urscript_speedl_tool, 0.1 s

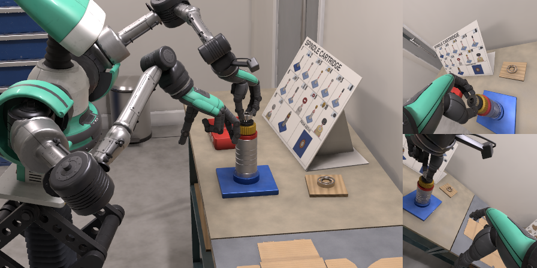R 1 636 1394, 0 100 0, 100 0 8, 96, tips 15 -12 123, 24 105 124, 6 106 125, -10 40 66, -21 39 59. L 101 665 1615, 1 100 0, -65 0 -76, 24, tips 15 -26 124, 24 -65 126, 6 -65 125, -10 -43 56, -22 -42 51. Camera 875, -1 41 91, 100 2 0

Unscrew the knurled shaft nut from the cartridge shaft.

speedl(in_tool([0.000, 0.000, 0.000, 0.00, 0.00, 0.00]), a=5) # right
rq_move(0) # right
set_thumb([0.000, 0.000, 0.000]) # right
set_index([0.000, 0.000, 0.000]) # right
set_middle([0.000, 0.000, 0.000]) # right
set_ring([0.000, 0.000, 0.000]) # right
set_little([0.000, 0.000, 0.000]) # right
speedl(in_tool([0.004, -0.001, -0.005, 0.01, 0.03, -2.10]), a=5) # left
rq_move(232) # left
set_thumb([0.000, 0.000, 0.000]) # left
set_index([0.000, 0.000, 0.000]) # left
set_middle([0.000, 0.000, 0.000]) # left
set_ring([0.000, 0.000, 0.000]) # left
set_little([0.000, 0.000, 0.000]) # left
